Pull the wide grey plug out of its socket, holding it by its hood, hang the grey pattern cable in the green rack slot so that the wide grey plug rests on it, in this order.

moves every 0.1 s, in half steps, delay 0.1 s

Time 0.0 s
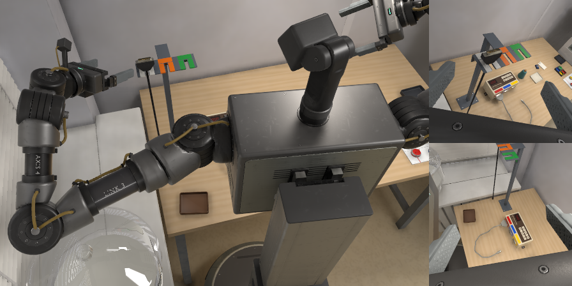C554 R577662452419557516498469595110e695642426 L431682442546542578589487455110e408688332

hold
B496500505
B486500518
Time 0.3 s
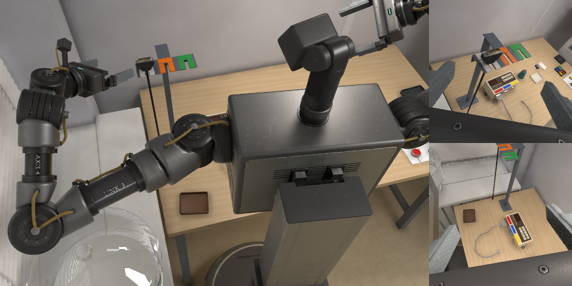C554 R577662452419557516498470595110e695642426 L431682441546542578589487456110e408688332

B472499536
L499498486 B459498553
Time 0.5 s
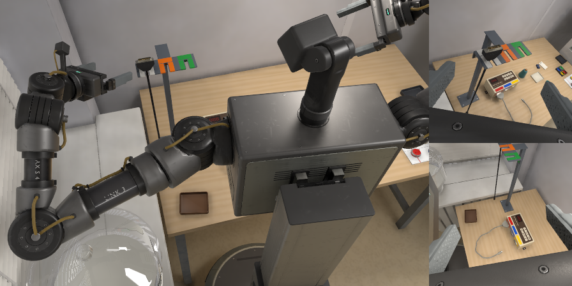C554 R575663450418557512493470595110e693642427 L429683433542543580591486460110e411688320

R498496480 B450497564
R500496483 L499496480 B445497569
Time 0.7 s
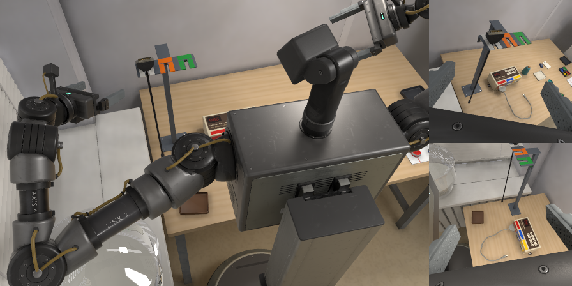C554 R569662440418557505485470594110e690642430 L426682410535543584594486468110e419688297

B445497568
B449497564
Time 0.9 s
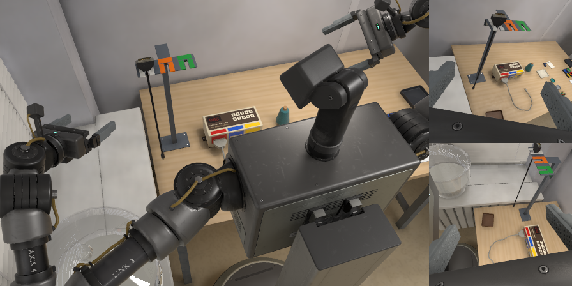C554 R565662428418557497475469592110e686642432 L425682384526542587596487477110e429688273

B457498554
B470499537
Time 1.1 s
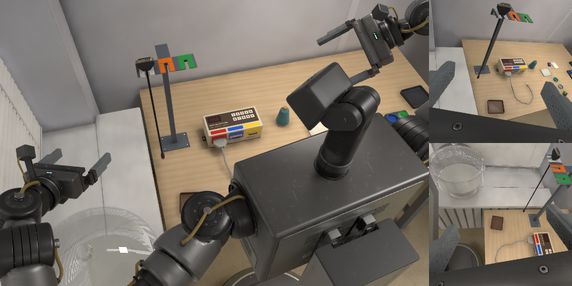C554 R562662420418557490468469590110e682642433 L427682364519542589598487486110e440688254

L499502511 B484499519
hold
